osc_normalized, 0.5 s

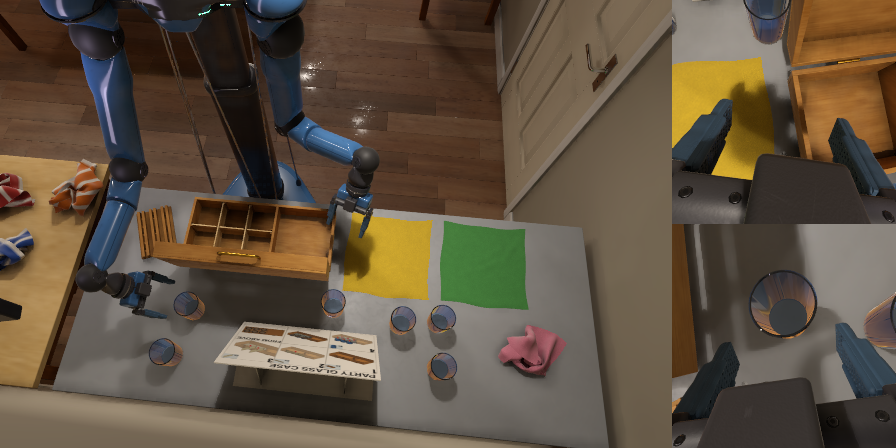R 589 -165 942, 5 57 -82, 100 -10 0, 94. L 389 375 1016, 52 -23 -82, -42 -91 -1, 94. Base. Camera 905 342 2255, -39 0 -92, 1 100 0

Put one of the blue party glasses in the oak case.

[0.029, 0.268, -0.201, 0.007, 0.004, 0.009, -1.00, -0.002, -0.003, -0.002, 0.000, 0.000, 0.000, -1.00, 0.000, 0.000, 0.000]
